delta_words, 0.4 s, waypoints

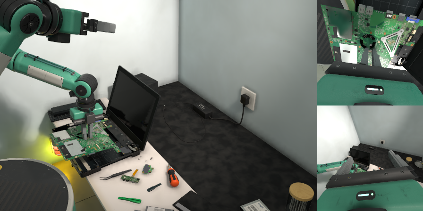R -166 257 796, 46 38 80, 87 -4 -49, 110. L -286 776 1078, -8 100 -5, 85 10 52, 11. Camera 881, -1 52 86, 100 2 0

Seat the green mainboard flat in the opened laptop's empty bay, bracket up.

R right 0 tipaway 0 L left 58 down 14 away 92 tipnear 3 cw 1 tipleft 6 close 11
